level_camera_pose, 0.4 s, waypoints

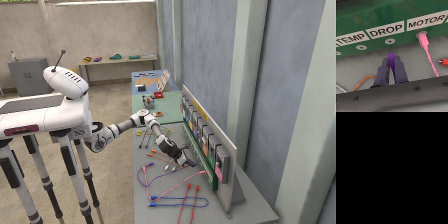R 113 810 986, 70 71 13, 19 0 -98, 13. Base. Camera 879, -2 42 91, 100 4 0
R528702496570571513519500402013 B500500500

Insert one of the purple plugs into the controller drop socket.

R535703498571570513517500402000
